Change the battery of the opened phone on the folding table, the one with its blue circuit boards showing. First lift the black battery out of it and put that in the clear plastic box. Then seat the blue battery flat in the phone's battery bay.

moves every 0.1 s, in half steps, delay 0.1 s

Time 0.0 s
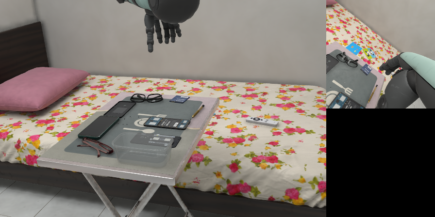C522 R495561527500600500534500594096t515488623i526605624m505606625r484606622l460602603e507518430

hold
B504497505
B515490519
B528481535
B536476545
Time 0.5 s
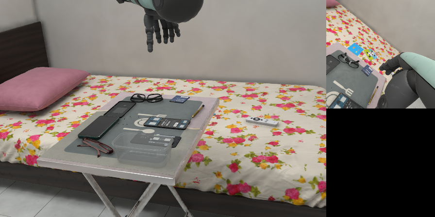C522 R495561529500600500530500595096t515488623i526605624m505606625r484606622l460602603e509518432

B538475546
B532479539
B520487525
hold
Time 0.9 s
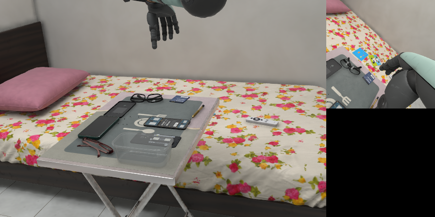C522 R496561538500600500518500598096t515488623i526605624m505606625r484606622l460602603e522518443

hold
hold
hold
hold
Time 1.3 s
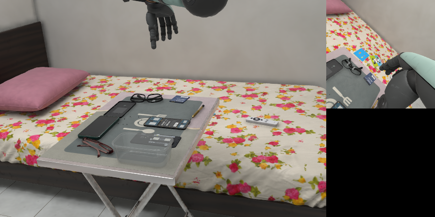C522 R495561537500600500517500599096t515488623i526605624m505606625r484606622l460602603e523518444

hold
R500502500
R500514500e500514500
R500530500e500530500
R500542500e501540498
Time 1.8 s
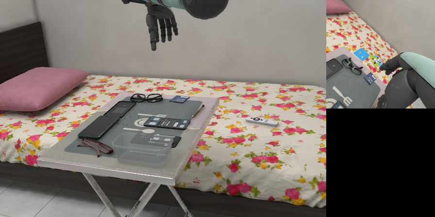C522 R495565537500600500517500599096t515488623i526605624m505606625r484606622l460602603e523521444

R500550500e503542495
R500548500e502542497
R500542500e501540498
R499536502e500538500
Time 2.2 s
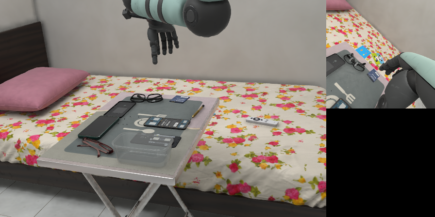C522 R495574537500600500517500599096t515488623i526605624m505606625r484606622l460602603e524528443

R500536500e500538500
R500530500e498538503
R500516500e495530504
hold
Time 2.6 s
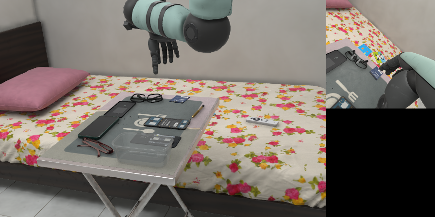C522 R495582537500600500517500599096t515488623i526605624m505606625r484606622l460602603e523537444

hold
hold
hold
hold
Rm500497500
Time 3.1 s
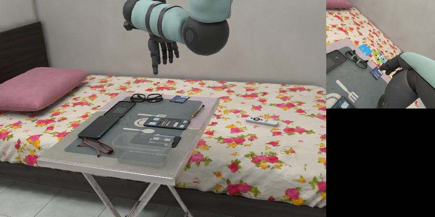C522 R495582537500600500517500599096t515488623i526605624m505606625r484606622l460602603e523539444

Rm500480498r501487501l501497502
Rm500453483r503461494l505476506
Ri500499500m500444459r505439468l511445493
Rm500460454r504449451l512440464
Rm500484467r501475452l507463452
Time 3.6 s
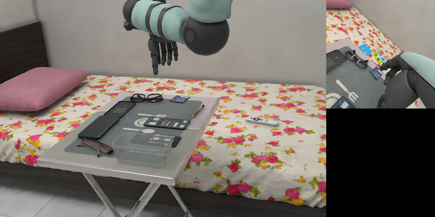C522 R495582537500600500517500599079t515488623i526605625m505559608r487565614l466574609e523539444

hold
Rm500500496r500501491l500500488
Rt500501500i500498501r500500498l500501496
R500502500500490500500t500504501i499492501
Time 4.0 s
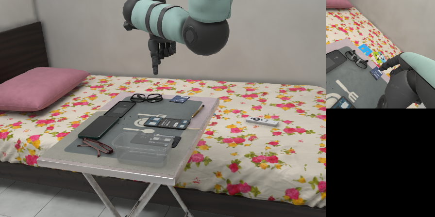C522 R495582537500600500517500599071t515488623i526604624m505543575r489540567l473537562e523539444

R500504500500476500500t500507501i499488501
R504508498500470500500t500509501i499488500
R505510496500468500500t500510501
R503512495500468500500t500508499i500496499
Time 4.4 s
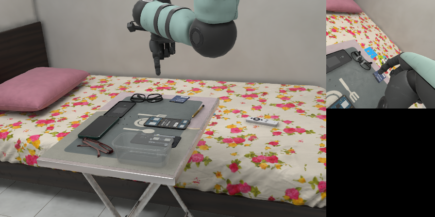C522 R495583537500600500502500600058t515495624i525592626m505544575r489540566l473538560e527539440

R504514493499468502500t500505500i500497498
R504518493499468502500t500504498
R505520492502468501500t500504501i500496499m500500499r500500499l500500499
R505522492501470503500t500502498i500500499
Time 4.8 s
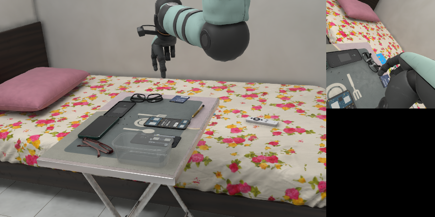C522 R496586536501600499475501597046t515504624i524587624m505544575r489540566l473538560e532540433

R508528491499466502500i500501500
R510536492500462500500
R511542490500458500500r500500501l500500501
R512552484499454502500m500500501
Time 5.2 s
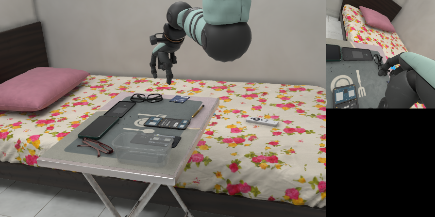C522 R498592535501600500453501588045t515505622i524587623m505544574r489540565l473538559e532540433

R515560484499450502500
R516568482497448501500
R515572484498448499500
R513574487500452500500
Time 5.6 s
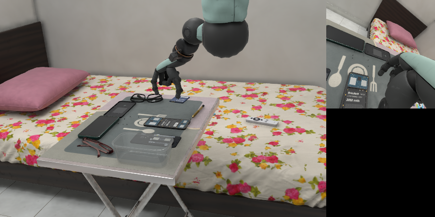C522 R501605531502600499424502565045t515505622i524588624m505544575r489540566l473538560e533539442

R509572489499458502500
R506554494500472500500
R503534499500488500500
R498518496
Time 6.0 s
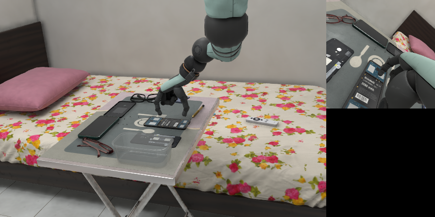C522 R504621529502600500407502538045t515505622i524588624m505544575r489540566l473538560e536537455

hold
R500500500
hold
R500502500
R500504500
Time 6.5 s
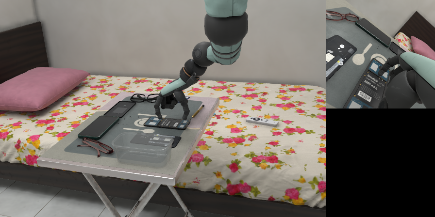C522 R503622528501600499407502537045t515505622i524588624m505544575r489540566l473538560e536537455

R499508497
R499510497
R499508497
R500506500
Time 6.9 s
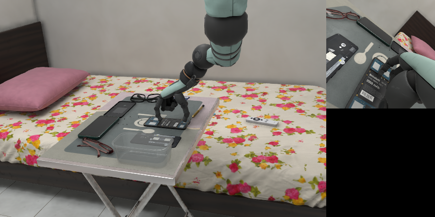C522 R503624528501600499407502537045t515505622i524588624m505544575r489540566l473538560e535537455

hold
R500504500
R500504500
R500504500
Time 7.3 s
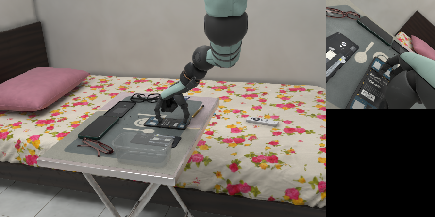C522 R503625528501600499407502537045t515505622i524588624m505544575r489540566l473538560e535537455

R500504500
R500506500
R500500500
hold
hold
Ri500501500
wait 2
R500502500
hold
R503502499
R504502498
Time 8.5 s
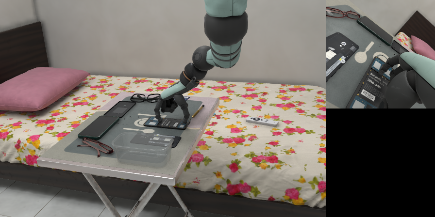C522 R503625528501600499407501537046t515505622i524587624m505544575r489540566l473538560e536537455

R504504498
R506504499499498497500
R507504497t499500501
R505504496500500500500i500498500
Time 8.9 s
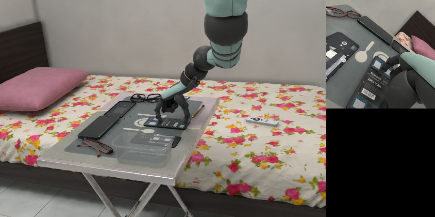C522 R504625528502600499407502537046t515505622i524590623m505544575r489540566l473538560e536537455

R505506496i500497500
Ri500496500
R505508496t500499500i500495500
Ri500494500
R508506495501500503500
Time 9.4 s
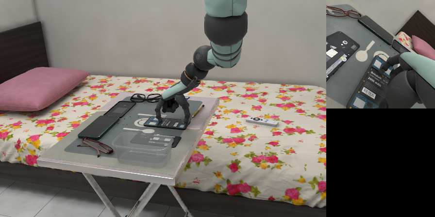C522 R504625528502600499407502537046t515506623i525591623m505544575r489540566l473538560e536537455

R508506495501500506500t500498499i500493500
R508504495503500507500i499493500
R506504494503500507500i499492501
R506502494502500508500
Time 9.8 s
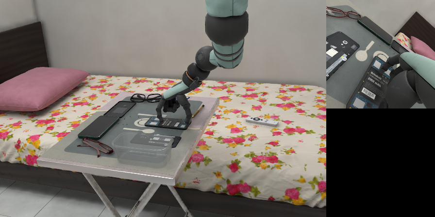C522 R505625528500600500407500537048t515504622i524590623m505544575r489540566l473538560e536537455

R505502496502500508500i499492500
Rt500501501
hold
R499504497t500502501i499492500
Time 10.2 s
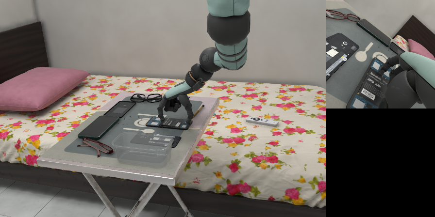C522 R506625527496600501407496537048t515503622i524589624m505544575r489540566l473538560e537537456

R497504498
R494500498t500503500
R496496500
R497490501
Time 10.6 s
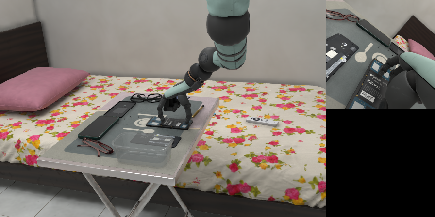C522 R505625527496600501407496537044t515505623i524584624m505544575r489540566l473538560e537537456

R499488502i500503500
R498492499t500499500i500506500
hold
Ri500504500
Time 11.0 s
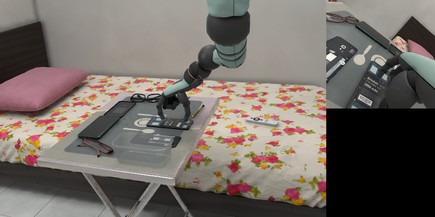C522 R504623527495600501407495537043t515506623i524584624m505544575r489540566l473538560e537537455

hold
R499500502500502500500t500501498i500499498
R497500501500514500500t501505493i500495493
R497500498500530500500
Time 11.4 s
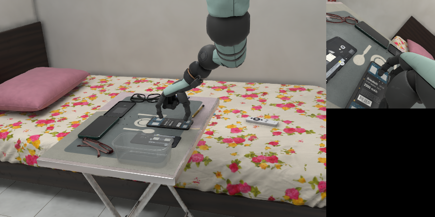C522 R504623528495600502408495539044t515506621i524586622m505544575r489540566l473538560e537537455

R496500495500546500500t500505493i500496493
R494502498499558497500t500503500i500497500m500500499r500500499l500500499
R493504500499562497500t500511499i499489498m500500497r500500497l500500498
R496504500501562498500t500502500i500498500m500500499r500500499l500500499
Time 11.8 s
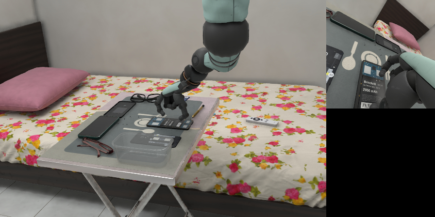C522 R503623527497600502429497570035t516512615i524580616m505544574r489540566l473538559e533539441

R498504499501562498500t500507498i499494497m500500499r500500499l500500499
R498504499498562499500t500511497i499491497m500500497r500500497l500500497
R497504501498562499500i499489496
R496504502499562497500t500492499i501508500m500500502r500500502l500500502
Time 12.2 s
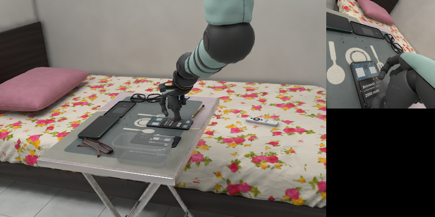C522 R503624527498600501469498595019t516523613i523570613m505544571r489540563l473538557e533539429

R496506500499562497500
R497506501498562499500
R497506501498560499500
R496506502498556499500
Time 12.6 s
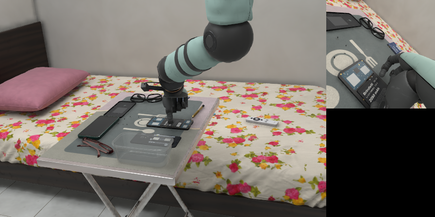C522 R503625527499600501516499599034t516513613i524580614m505544574r489540566l473538559e533540432

R496504500498542499500
R497502501498526499500
R500502500498512499500
hold
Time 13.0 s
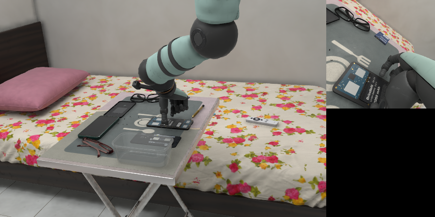C522 R502626527499600500543500590035t515512613i524580614m505544574r489540566l473538560e526539440

hold
hold
R500502500
R500504500
R503506499501500498500
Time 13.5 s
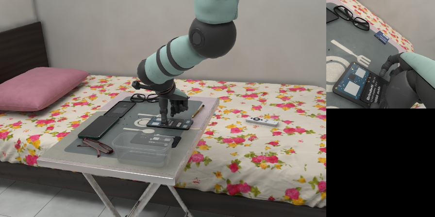C522 R502626527500600500543500590035t515512613i524580614m505544574r489540566l473538560e526539440

R503506499
R500504500
R500504500
R500504500
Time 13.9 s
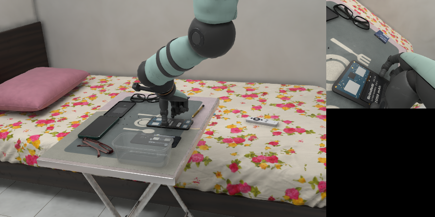C522 R502627527500600501543499590035t515512613i524580614m505544574r489540566l473538560e526539440

R500504500
R500504500
R500504500
R500506500
Rt500501500
R500500500
Ri500501500
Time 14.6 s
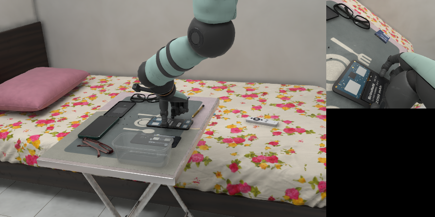C522 R502628527500600500543500590035t515512612i524581614m505544574r489540566l473538560e526539441

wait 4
R501502498
R501506498
hold
hold
Rt501502498i500498498
Rt501502500i500498500
Rt500505499i499495499m500500498r500500498l500500498
R500504500i500495499m500500497r500500497
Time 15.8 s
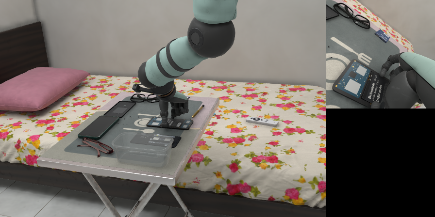C522 R502628527500600501543499590032t516514611i524579612m505544574r489540566l473538560e526539441

Rm500500497l500500497
Rm500500497r500500497
Rm500500497r500500497l500500498
Rm500500497l500500498
Rm500500497r500501498l500500498
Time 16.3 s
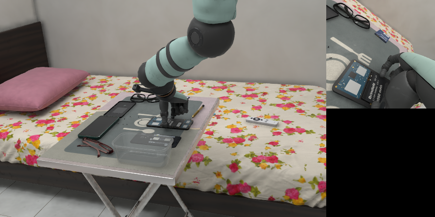C522 R502628528500600501543499590032t515514611i524578612m505544569r489540561l473538556e525539441

hold
Rm500500498r500501498l500501498
R499500497
R499496497
R500490500
R500486500
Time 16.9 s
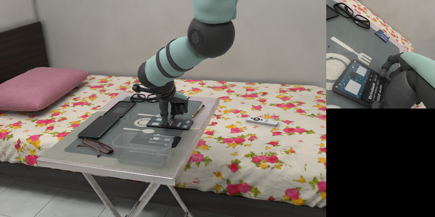C522 R502628527500600500543500590032t515514611i524578612m505544566r488541558l473539553e526539440

R500484500
R500482500
R500488500t502504499r500501500l500501500
hold
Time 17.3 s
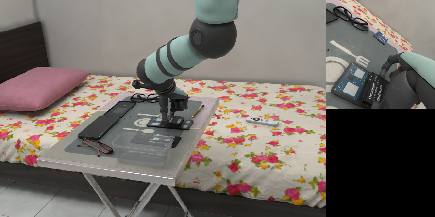C522 R502624527500600500543499590032t515514611i524578612m505544566r488541558l473539553e526539440

hold
hold
R494486484498494499500
R487474465498486496500
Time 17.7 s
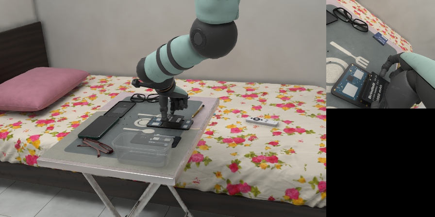C522 R502624527500600501543499590032t516514611i524578612m505544566r488542558l472540553e527539439

R482470453497472493500
R481466452498460492500
R482464450496454491500
R480464449496452491500
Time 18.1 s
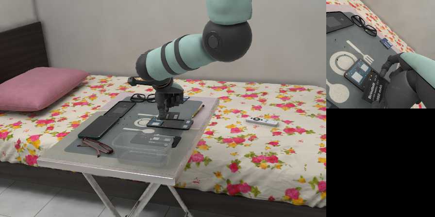C522 R499616516506600499519499598032t516514611i524578612m505544566r488542558l472540553e537539429

R477466450499452490500
R477468447501452491500
R477472443501452491500
R478478441502454489500
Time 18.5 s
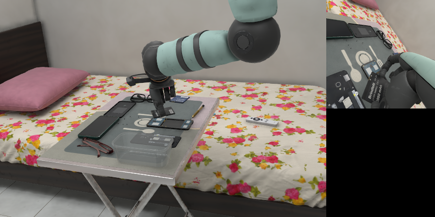C522 R494609506513599502486500599032t516514611i524578612m505544566r488542558l472540553e545538423

R478484441502454489500
R477488440503452492500
R478494438504452493500
R476498437505454492500
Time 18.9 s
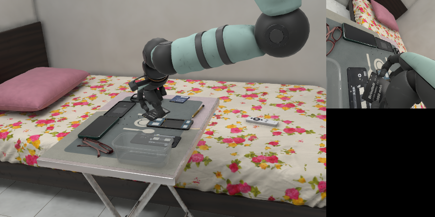C522 R490605493519598511451500587032t516514611i524578612m505544566r488542558l472540553e558535421

R476502437505454492500
R476504437506452494500
R480504438506454494500
R482504443506458494500
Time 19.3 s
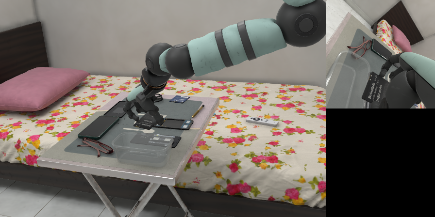C522 R485605480519596523423500564032t516514611i524578612m505544566r488542558l472540553e569532426

R484504459504470498500
R493502474503482499500
R496500488501492498500
hold
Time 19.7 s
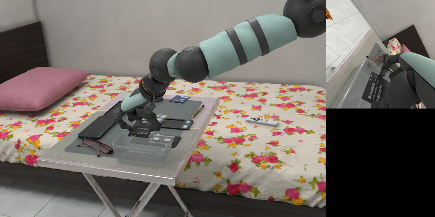C522 R482606470515594531410500543032t516514611i524578612m505544566r488542558l472540553e573530435

R498500499499500502500
hold
hold
R500520500
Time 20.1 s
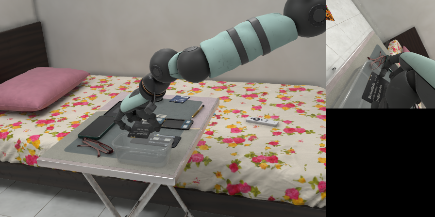C522 R482606470515594531409500542032t516514611i524578612m505544566r488542558l472540553e574530435

R504540498
R504556498
R500564500
R498562499
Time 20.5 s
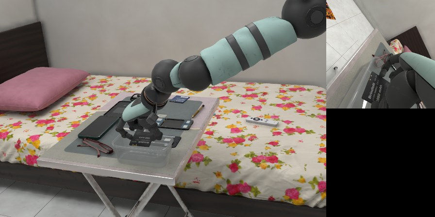C522 R482616470515594531409500542032t516514611i524578612m505544566r488542558l472540553e570531433

R501552498
R500536500
R500522500
hold
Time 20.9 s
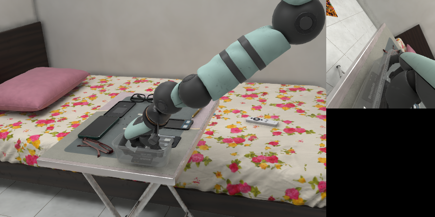C522 R482625470515594531409500542032t516514611i524578612m505544566r488542558l472540553e567533432

hold
Rt500504499
hold
Rt500503500i500497500
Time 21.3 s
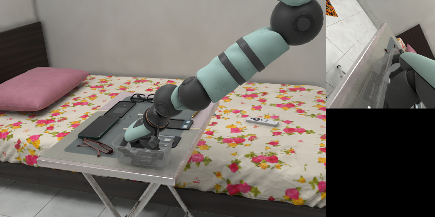C522 R482626470514594531409500543032t516514611i524578612m505544566r488542558l472540553e567533432

Rt500501500i500499500
Rt500500501i500500501
Rt500499501i500501501
Rt500498502i500502502
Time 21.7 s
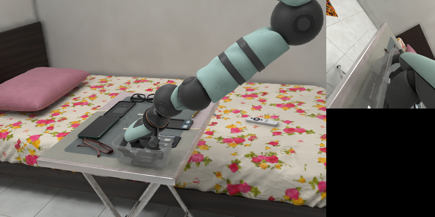C522 R482626470514594531409500543032t516514611i524578613m505544566r488542558l472540553e567533432

Rt500498503i500502503
Rt500498503
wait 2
R500498500i500501500
R500496500
R500492500m500500501r500500501l500500501
